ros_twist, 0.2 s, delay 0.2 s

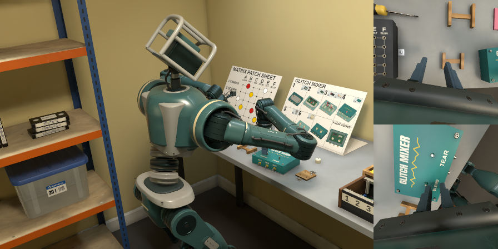R 390 -90 76, 0 3 -100, -80 -60 -1, 19. L 425 162 114, 45 -9 -89, -18 -98 1, 40. Base. Camera -654 -1226 828, 47 80 -37, 84 -53 -9

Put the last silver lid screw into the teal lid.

right_twist: {linear: {x: 0.079, y: -0.207, z: 0.000}, angular: {x: 0.00, y: -0.03, z: 1.40}}
right_gripper: {position: 0.019}
left_twist: {linear: {x: 0.000, y: 0.000, z: 0.000}, angular: {x: 0.00, y: 0.00, z: 0.00}}
left_gripper: {position: 0.040}
cmd_vel: {linear: {x: 0.000, y: 0.000}, angular: {z: 0.00}}
